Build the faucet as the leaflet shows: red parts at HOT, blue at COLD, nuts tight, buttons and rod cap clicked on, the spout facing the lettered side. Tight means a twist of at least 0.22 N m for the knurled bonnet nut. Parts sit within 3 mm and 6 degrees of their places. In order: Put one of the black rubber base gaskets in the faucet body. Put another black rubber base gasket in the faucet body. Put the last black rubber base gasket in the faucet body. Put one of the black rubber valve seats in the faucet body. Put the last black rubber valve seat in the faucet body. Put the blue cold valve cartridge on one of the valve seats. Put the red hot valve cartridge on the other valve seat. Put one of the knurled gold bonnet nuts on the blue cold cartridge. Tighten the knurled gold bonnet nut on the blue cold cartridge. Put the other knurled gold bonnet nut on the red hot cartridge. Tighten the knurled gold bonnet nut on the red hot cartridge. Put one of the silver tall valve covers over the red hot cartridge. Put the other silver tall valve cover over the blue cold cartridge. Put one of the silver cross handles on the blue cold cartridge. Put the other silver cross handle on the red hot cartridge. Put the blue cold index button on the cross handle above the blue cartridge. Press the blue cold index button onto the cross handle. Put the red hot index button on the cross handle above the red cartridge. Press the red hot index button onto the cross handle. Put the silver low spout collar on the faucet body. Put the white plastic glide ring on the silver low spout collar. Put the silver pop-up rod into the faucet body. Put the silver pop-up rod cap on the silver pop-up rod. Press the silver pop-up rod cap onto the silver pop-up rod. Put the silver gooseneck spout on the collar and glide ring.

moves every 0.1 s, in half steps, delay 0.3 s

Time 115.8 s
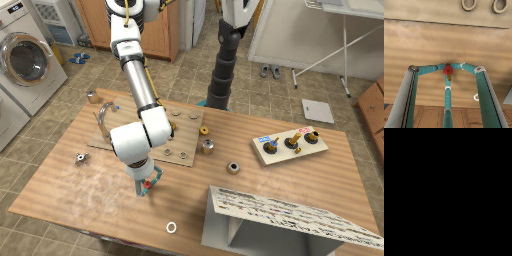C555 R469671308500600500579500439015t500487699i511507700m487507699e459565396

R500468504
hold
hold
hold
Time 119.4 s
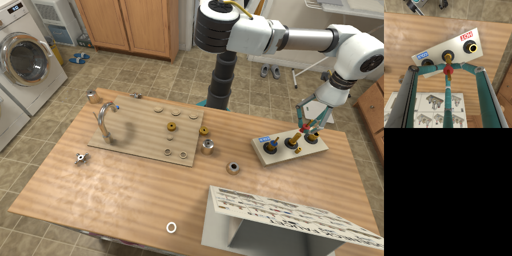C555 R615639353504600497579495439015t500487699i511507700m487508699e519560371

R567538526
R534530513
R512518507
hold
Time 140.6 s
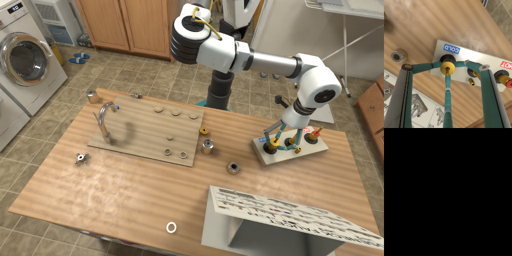C555 R590657346500600501600500492032t500475698i520512699m483509698e503570374

R495502509500648500500i468475484m527481488e488508504
R496500509500648500500e490506503
R496500509500648500500e492510503
R498500510500646500500e492512503
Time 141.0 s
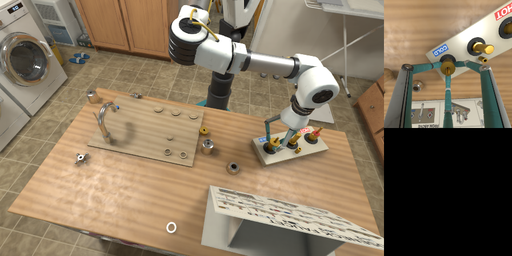C555 R589657346501600501563500422032t500476698i521512699m484510698e502572374

R498500510500646500500e494514504
R500502511500646500500e497514503
R500500511500648500500e497512503
R503500510500644500500e497512503
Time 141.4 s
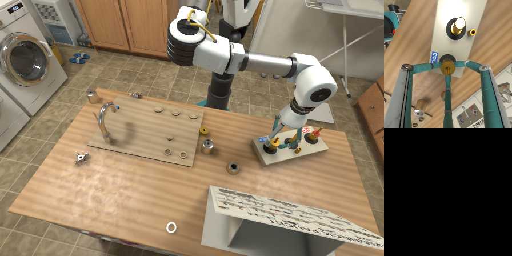C555 R588657346501600500487500401032t500476698i521512699m484510698e501573375

R503500510500626500500e499510502
R503500508500600500500
R502500507500564500500
Rm525480488
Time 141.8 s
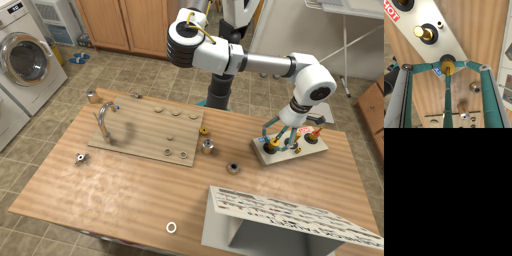C555 R588657347501600499419500441032t500476698i521512699m484510698e500574375

hold
hold
hold
hold
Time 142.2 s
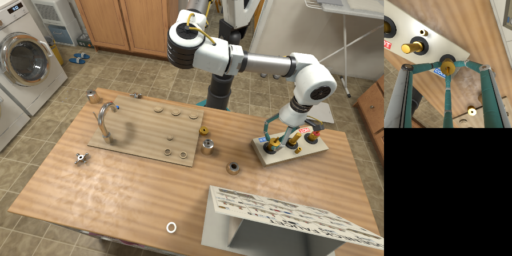C555 R588657348500600499404500473032t500475698i521511699m484509698e501575375

Rt500514496i483487493m513490495
Rt500501500i500500501m500500501
Rt500499500i501500500m499500500
Rt500498500i501501500m499501500
Rt500498500i501500500m498500500
R501500503t500498500i501501500m498501500
Rt500498500m498501500
Rt500499500i501500500
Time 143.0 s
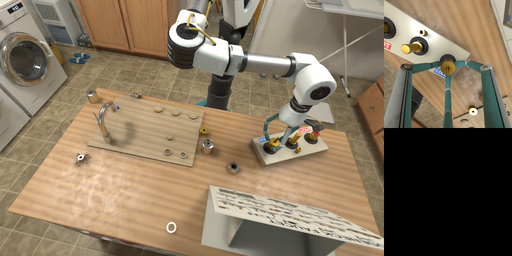C555 R588657348500600499404500474037t500473698i524513699m482511699e501575375

Rt500502500
R501496503t500501500i501501500m495503500
R501496503500486500500t500500501
R502496501500460500500t500498501m495503501
R502494501500426500500
R503494499502394501500t500499500
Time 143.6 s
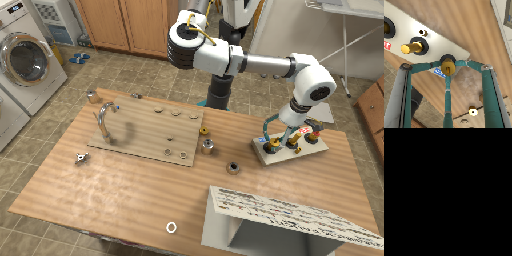C555 R588658348500600499404500473041t500473698i525514700m479512699e501576375

R502494501502370501500e503488497
R504494501501360503500
R504496501499356502500
R503498503499354502500e503486497
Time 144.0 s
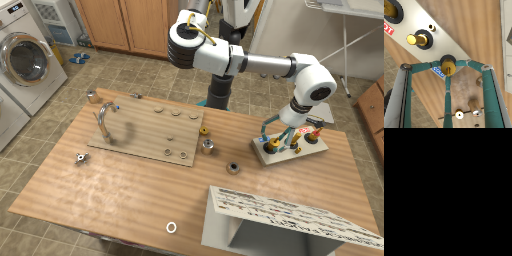C555 R589657347501600499417500444046t500471699i526515700m474515700e501575375

R501496503500354500500
R501496503500354500500
R499498504502354501500
R501498503500354500500
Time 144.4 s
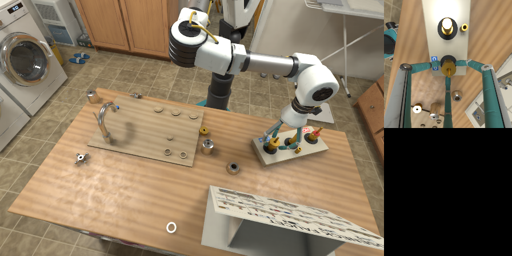C555 R589657347500600500481500402047t500470699i526515700m474515700e502573374

R501498503500354500500e501490498
R501496503500354500500
R499496502500354500500
R499496502500354500500
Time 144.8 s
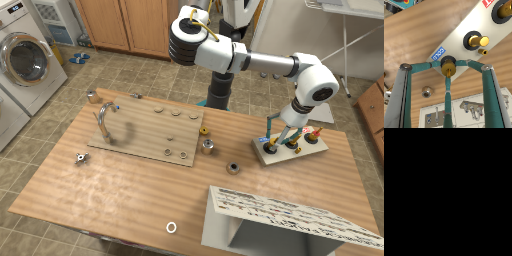C555 R589657347500600500558500418047t500470699i526515700m474515700e502572374

R499498502500354500500e498490499
R501498503500354500500
R501498503500354500500
R502498505500354500500e505490498
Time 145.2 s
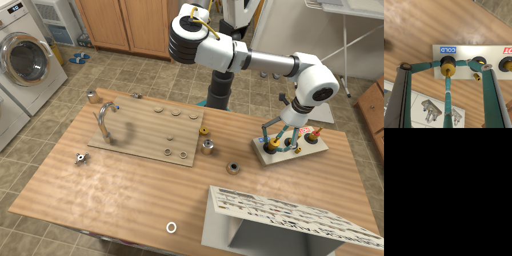C555 R589657347500600500599500485047t500470699i526515700m474515700e502570374

R500498504500354500500
R501496503500354500500
R501496503498354499500
R499496502498354499500e498490499
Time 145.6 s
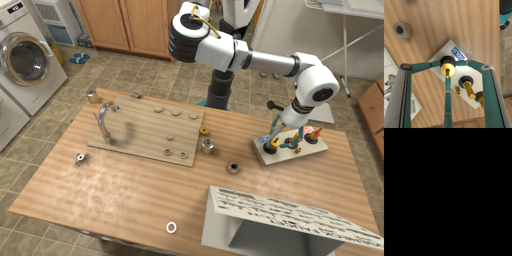C555 R589657347500600500579500561047t500470699i526515700m474515700e502569374

R499498502500366500500
R499498502500386500500
R501498503500418500500
R501496503500452500500
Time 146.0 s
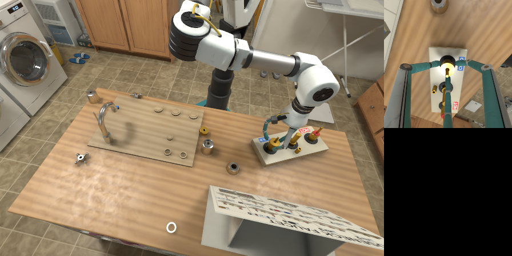C555 R589657347500600500510500599047t500470699i526515700m474515700e502568374

R500496504
hold
hold
hold
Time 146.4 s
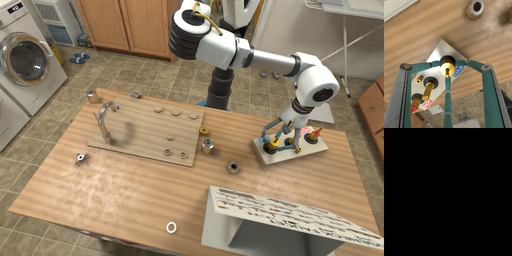C555 R589657347500600500458500591047t500470699i526515700m474515700e503567373

Rt500502500i497499500m503498500
Rt500505500i496498500m505497500
Ri496498500
Rt500505500i496497500m505497500
Rt500499500i496497500m505497500
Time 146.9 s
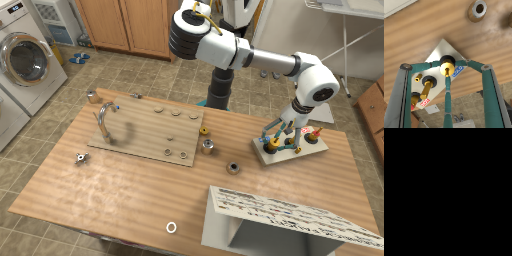C555 R589657347500600500456499590044t500471699i524514700m476514700e503567373

Ri496497500m501499500
R501498503500504500500t500506498i494497498m507496497
R501498503498528499500t500518495i481490493m520489492
R501498503498556499500t500522494i475486490m526485490
R501498503498592499500i475486490m525485490
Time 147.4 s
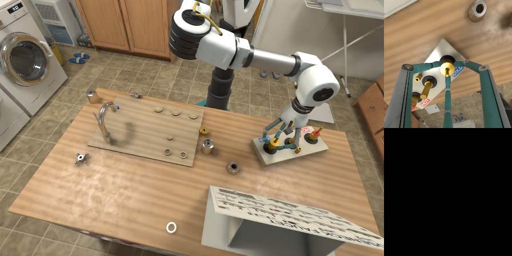C555 R589657347500600500456499590036t500473700i520511700m480511700e503567373

R499496502500620500500m524484490e497504501
R499498502500636500500
R499496502500644500500
R499498504500646500500t500522493i472485488m528482488e497508501
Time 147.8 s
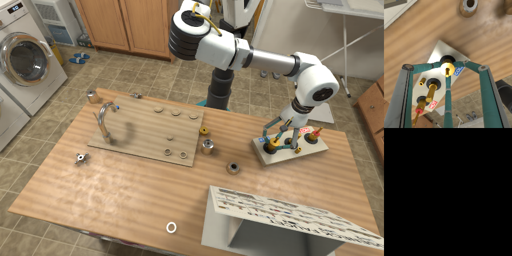C555 R589657347500600500479500598033t500476699i519511699m482512699e502567374

R499496504500648500500t500524492i469483486m531480486
R499496504500646500500t500527491i466481484m535479484
R499496504500646500500e497506501
R499496504500646500500
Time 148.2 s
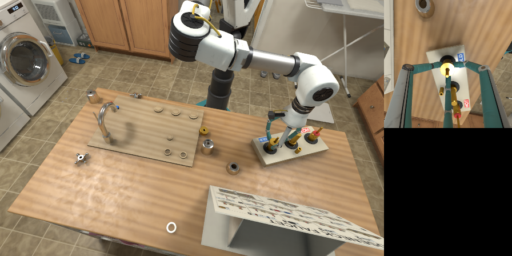C555 R589657347500600500552500585032t500476699i519511699m481512699e502568374

R498496506500648500500t500526491m534479484
R498496506502648501500
R498496506502646501500e497506501
R498496506502646501500
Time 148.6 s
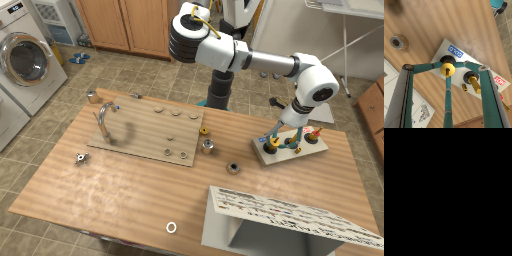C555 R589657347500600500598500521032t500477698i519512699m482512699e502569374

R498496506499646502500
R498496506499646502500
R500496506500646500500e499510502
R500496506500646500500
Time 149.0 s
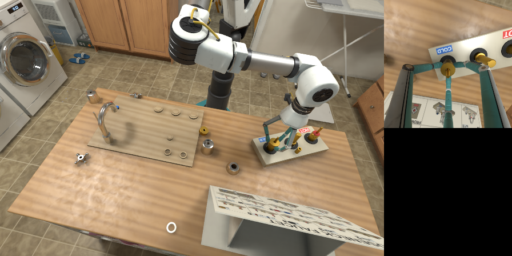C555 R589657347500600500582500443032t500477698i519512699m482513699e502571374

R500496506500648500500
R500496506500648500500t500525492i465481485m534477484e499510502
R500496506500646500500
R500496506500646500500
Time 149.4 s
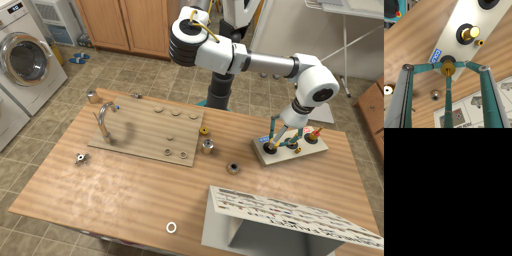C555 R589657347500600500516500401032t500477698i519512699m482513699e502573374

R500496506500642500500e499510502
R500496506500626500500
R500496504500600500500i464482485m533477484
R500496504500564500500
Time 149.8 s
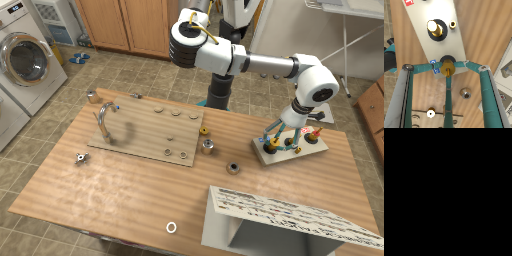C555 R589657347500600500439500421032t500477698i520512699m482513699e502574375

hold
Ri463482484
hold
hold
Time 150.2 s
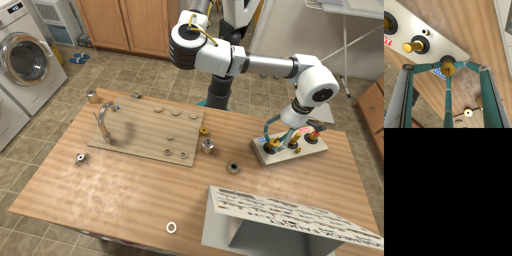C555 R589657347500600500405500470032t500477698i519511699m482512699e502576375

hold
Rt500513496i481491493m518488493
Rt500501500i500500501m500500501
Rt500499500i501500500m499500500
Rt500499500i501501500m499501500
R500498504t500498499i501501499m499501499
Rt500498500i501501500m498501500
Rt500496500i502502500m497501500
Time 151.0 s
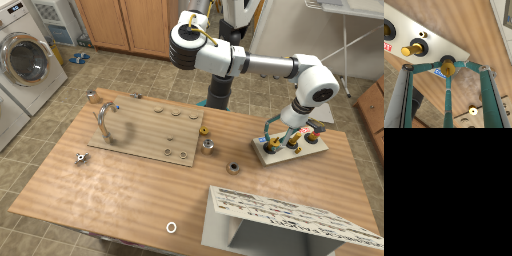C555 R589657347500600500403500474036t500475699i522513700m481513700e502576375

Rt500498500
Rt500501500m498501500
Rt500500501i502500500m497501500
R501498503500486500500m497501500
R501498503500460500500t500498501
R501498503500426500500e498492499
R501496503500394500500
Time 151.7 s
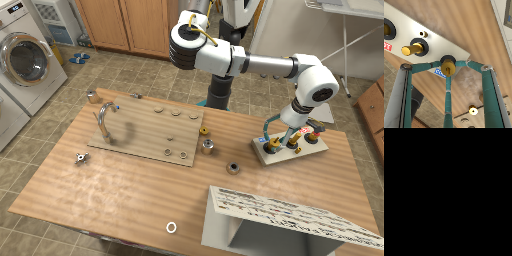C555 R589657347500600500403500474044t500472699i525515700m476515700e502576375

R499496502500372500500
R501496503500360500500e496488499
R500498504500356500500
R500498504500354500500
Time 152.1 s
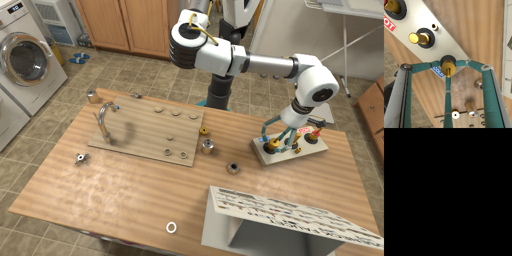C555 R589657347500600500422500438046t500471700i526515700m475515700e502575375

R501496503500354500500e496486499
R499496502500354500500
R499496502500354500500
R501498503500354500500
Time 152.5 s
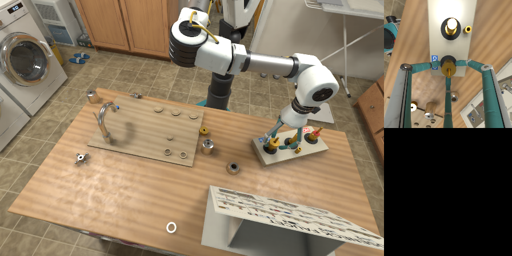C555 R589657347500600500489500401046t500471700i526515700m475515700e502573374

R501498503500354500500e498490499
R501498503500354500500
R501496503500354500500
R501498503500354500500
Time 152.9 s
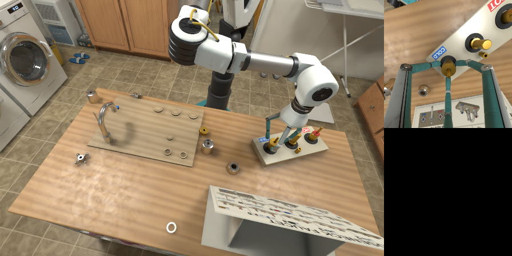C555 R589657347500600500565500424046t500471700i526515700m475515700e502572374

R501498503499354502500e505490498
R501498503499354502500
R500496504500354500500
R500496504500354500500
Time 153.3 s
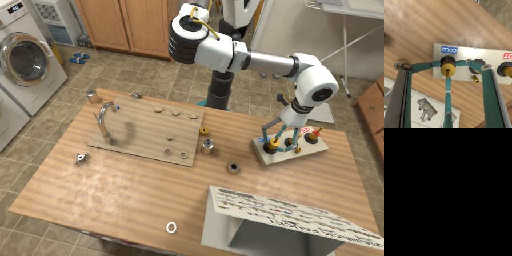C555 R589657347500600500600500494046t500471700i526515700m475515700e502570374

R499498504500354500500e498492499
R499498502500354500500
R501498503500354500500
R501496503500354500500
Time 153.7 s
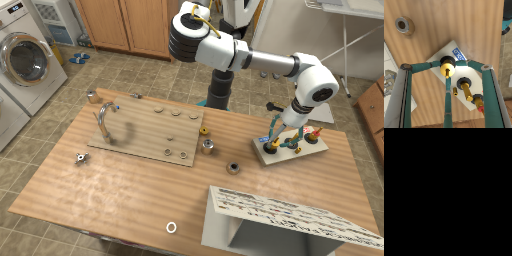C555 R589657347500600500573500568046t500471700i526515700m475515700e502569374

R501496503500366500500e503494499
R501496503500386500500
R501496503500420500500
R500498504500454500500
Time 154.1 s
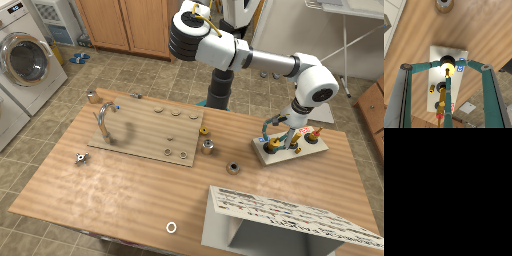C555 R589657347500600500501500600046t500471700i526515700m475515700e502568374

hold
hold
hold
hold
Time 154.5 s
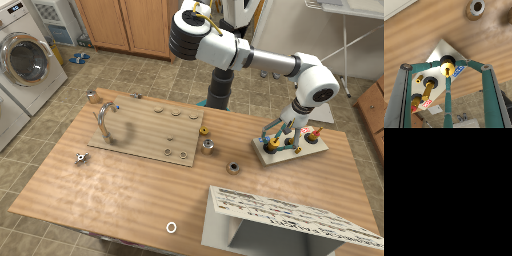C555 R589657347500600501459499591046t500471700i526515700m475515700e503567373

Rt500503500i497499500m502498500
Rt500505500i495497500m504497500
Rt500505500m504497500
Rt500501500i495497500m504497500
Ri495497500m504497500
Ri499500500m505497500
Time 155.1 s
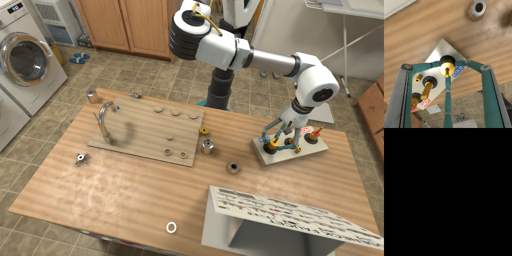C555 R589657347500600501458499591042t500473700i523514700m476514700e503567373

Rt500507498i493496498m507497498
Rt500518495i480489493m519490493
Rt500522493i474485489m524486490
hold
R501496503498504499500i476485490m524486490
R501496503498526499500m524487490
R501496503498556499500
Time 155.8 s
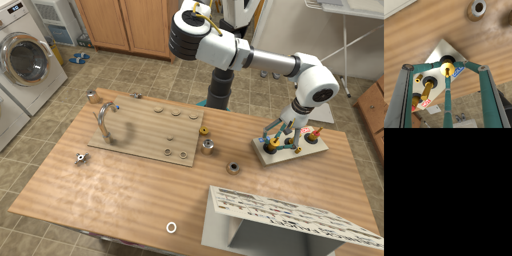C555 R589657347500600501458499591033t500475699i519511699m481511699e503567373

R499496502500592500500e500504500
R499496502500618500500
R499496502500636500500
R499496504499644502500t500520494i474485489m525484490e497504501
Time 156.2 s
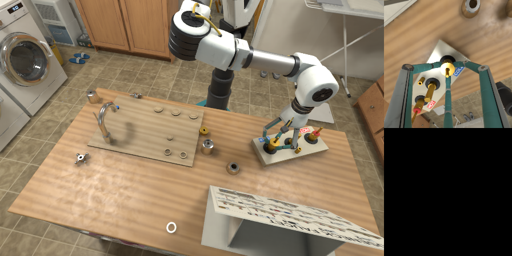C555 R589657347500600500474500596033t500476699i519511699m482512699e503567374

R499496504499646502500t500519495i475486490m523485491
R499496504499646502500t500522493i472483488m527483488
R499496504500646500500t500524492i470481486m530481486e497506501
R497498503500648500500t500527491i466479484m534479484
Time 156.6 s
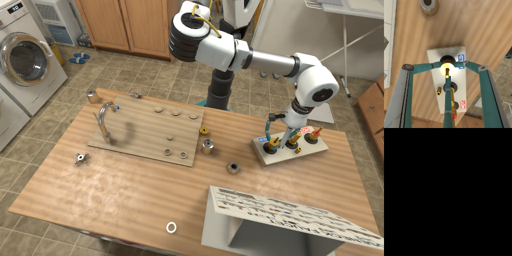C555 R589657347500600500545500589033t500476699i519511699m481511699e502568374

R496496505500648500500
R498496506500648500500
R498496506500646500500e495508502
R498496506500646500500
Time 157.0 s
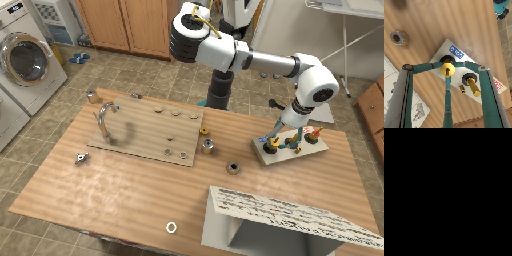C555 R589658347500600500596500529032t500477698i519511699m481511699e502569374

R498496506499646502500
R498496506501646503500e502508501
R498496506502646501500
R498496506500646500500
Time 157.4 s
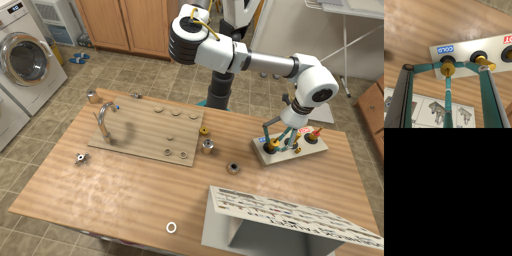C555 R589658347501600500587499451032t500477698i519512699m481512699e502571374

R500496506500646500500e499510502
R500496506500646500500
R500496506500648500500
R500496506500648500500e499510502
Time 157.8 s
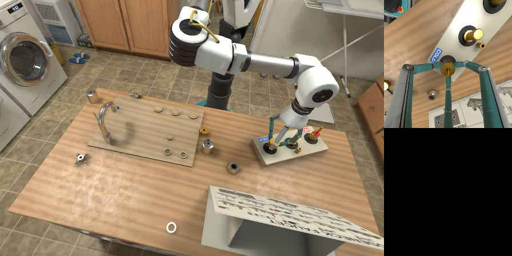C555 R589658347500600500524500403032t500477698i519511699m482512699e502572374

R500496506500646500500
R502496507500642500500
R502496507500624500500e499508502
R502496507500600500500t500526491i465480483m532478484
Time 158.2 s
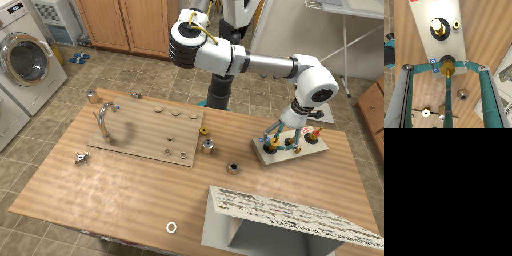C555 R589658347500600500446500416032t500477699i519511699m482512699e502574375

R502496505500564500500
hold
R500496504
hold
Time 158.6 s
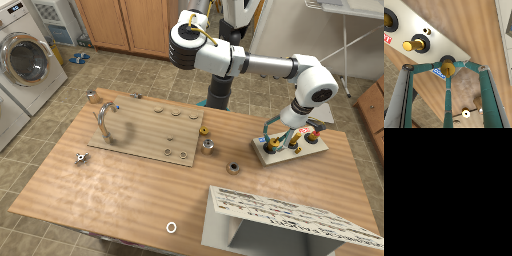C555 R589658347500600500406500467032t500477699i519511699m482512699e502575375

Rt500522493i468483486m528479487
Rt500517496i474486490m521483491
Rt500509498i487493496m511491496
Rt500501500i500499500m501500500
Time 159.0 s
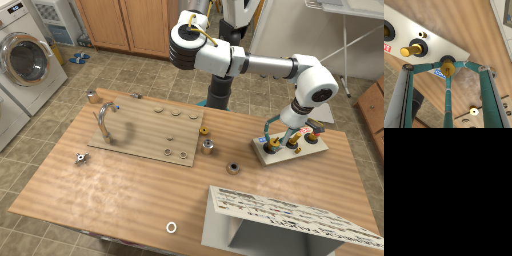C555 R589658347500600500403500476032t500477698i519511699m482512699e502576375

Rt500500499i501500500m500501500
Rt500499500i501500500m499501500
Rt500498500i501500500m499501500
Rt500498500i501501500m498501500
Rt500497500i503501500m497501500
Rt500499500
Ri503501500m497501500
